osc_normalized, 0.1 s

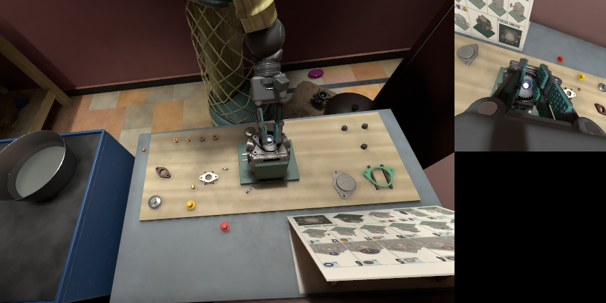R 628 -576 190, 50 -50 -71, -71 -70 0, 21. Camera 785 -843 670, -39 29 -87, 74 67 -10

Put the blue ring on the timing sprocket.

[-0.001, 0.004, -0.015, 0.000, 0.000, 0.000, 0.72]
